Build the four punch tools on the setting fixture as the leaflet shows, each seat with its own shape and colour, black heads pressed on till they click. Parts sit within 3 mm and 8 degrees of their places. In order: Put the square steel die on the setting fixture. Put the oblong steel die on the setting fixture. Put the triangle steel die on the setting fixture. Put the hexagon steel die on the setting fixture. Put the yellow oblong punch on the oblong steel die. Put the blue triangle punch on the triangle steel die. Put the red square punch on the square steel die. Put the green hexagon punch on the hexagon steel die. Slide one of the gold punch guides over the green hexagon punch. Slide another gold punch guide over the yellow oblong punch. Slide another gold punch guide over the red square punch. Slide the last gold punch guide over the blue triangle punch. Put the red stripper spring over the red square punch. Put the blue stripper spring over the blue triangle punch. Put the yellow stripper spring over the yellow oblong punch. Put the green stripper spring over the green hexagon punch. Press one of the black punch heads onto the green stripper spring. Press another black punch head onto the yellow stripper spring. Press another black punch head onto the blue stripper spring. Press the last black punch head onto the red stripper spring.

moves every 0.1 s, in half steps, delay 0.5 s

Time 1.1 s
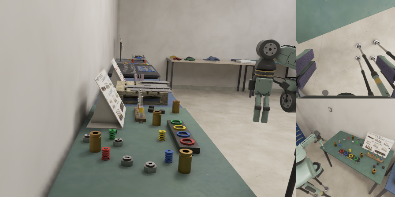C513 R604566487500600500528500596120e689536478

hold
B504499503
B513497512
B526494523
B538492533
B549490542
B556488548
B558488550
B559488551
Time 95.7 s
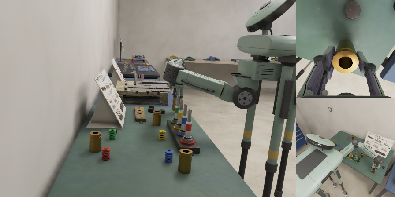C513 R552597684500600500459500591046e535543596

R491442392e515486400
R489442390e521490400
R489442390e525494404
R491442392e529496408
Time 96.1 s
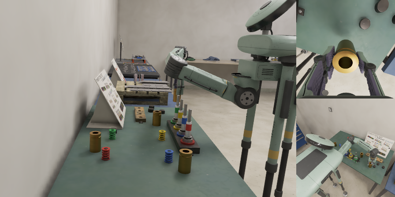C513 R550579667500600501459499591046e536534581

R491442394e539488408
R489444392e557474403
R491456400e553486415
R491468408e553492423
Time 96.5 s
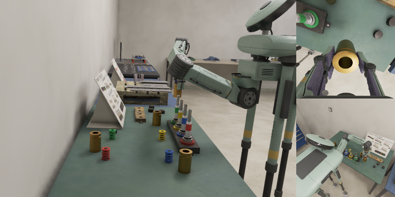C513 R548566643500600501459499591046e539531559

R493490434e549488441
R497504458e535496458
R498506480e512504482
R498502494e502504494
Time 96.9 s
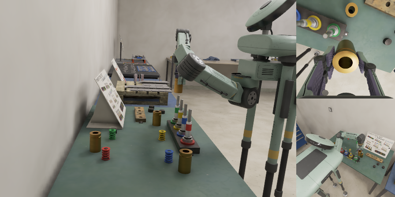C513 R546555619500600501459499591046e548529538

hold
hold
hold
R502498500
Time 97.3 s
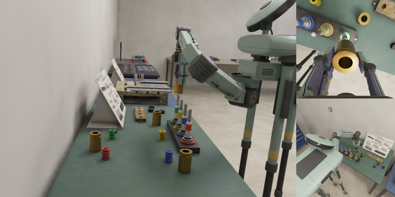C513 R545555607500600500459500591046e558528525

R504504498
R502522498
R500542500
R500564500
R500574500
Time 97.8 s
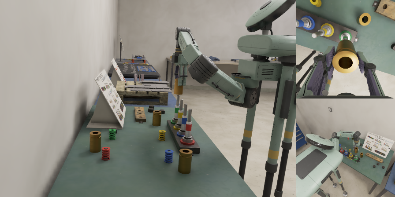C513 R545555606500600500459500591046e558529524

R502578500e508516482
R502576500e518498480
R500570500e510506484
R500560500e498522490
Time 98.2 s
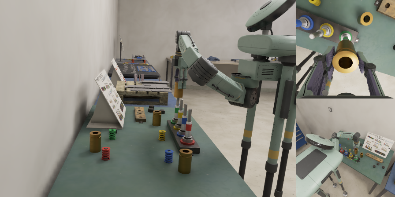C513 R545561606500600500459500591046e557532523

R502542500e496520494
R502524500e498512496
R500508500e500504498
R500498500e500500500
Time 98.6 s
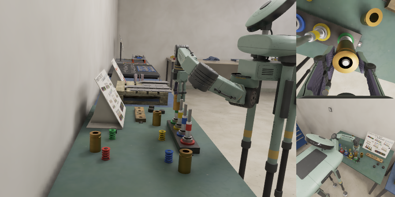C513 R545579606500600500459500591046e558536519

Re502496498
hold
R500500498500500500517
hold
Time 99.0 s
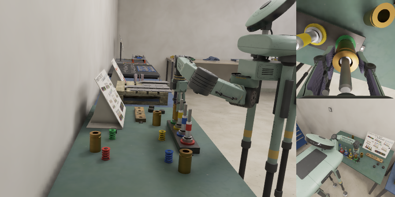C513 R545591606500600500459500591046e558541517

R500500500
hold
hold
hold
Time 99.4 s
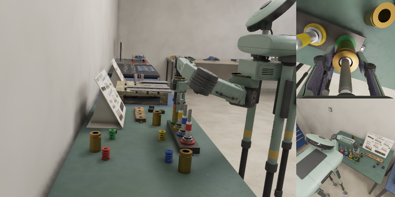C513 R545591606500600500459500591046e558540517

R500496500
R500474500
R498448500
R494424502
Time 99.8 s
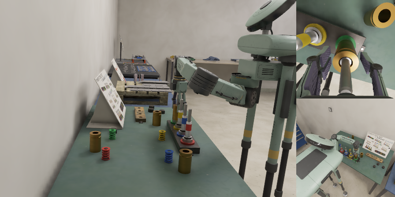C513 R545591606500600500459500591063e558541517

R488410504
R476420510
R464440514
R448470519
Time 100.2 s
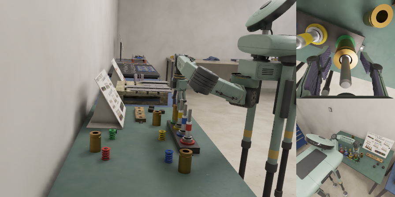C513 R545587606500600500459500591063e558540518

R436500523e476494534
R434538523e474510528
R440566521
R448576517
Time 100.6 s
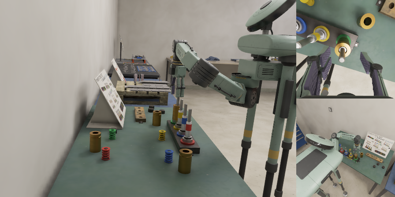C513 R541569608500600500459500591063e558532521

R456576515
R466562512
R476544510
R488524506
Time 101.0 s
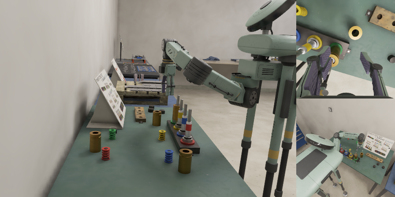C513 R528572612501600500459500591063e553531528

R498508502
hold
hold
R502522500e502504494
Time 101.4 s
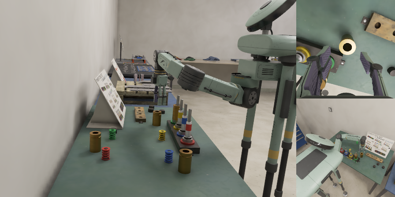C513 R519587616501600500459500591063e548540531

R504546500e498516496
R502556500e496526494
R502554502e496524496
R502542500
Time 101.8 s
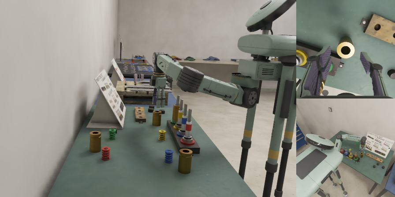C513 R518589616500600500459500591063e547541531

R500528500500500500460
R500516500500500500460
R500506500500500500460
R500502500500500500460
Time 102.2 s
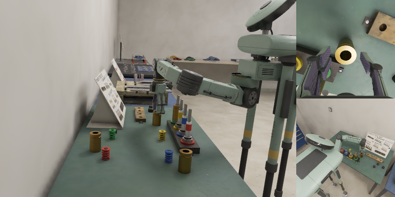C513 R518598616500600500459500591063e547544531

R500500500500500500460
R500500500500500500490
R500500500500500500490
R500500498500500500490
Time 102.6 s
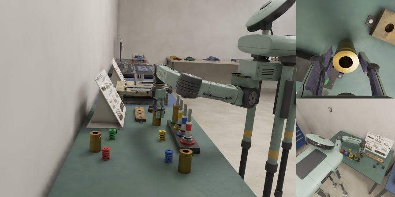C513 R519604616500600500459500591051e546548530

hold
hold
R504476494
R510448488
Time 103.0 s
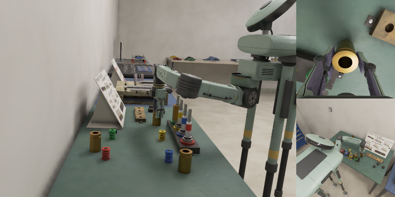C513 R518604616500600500459500591046e546548530

R518418478e522460482
R528398468e532452474
R534390460e536454472
R537390458e540452473
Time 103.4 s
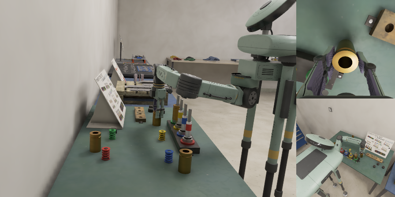C513 R519604616501600500459500591046e546548530

R539394454e544454471
R543398451e546462469
R551408443e550472465
R555418437e554478461
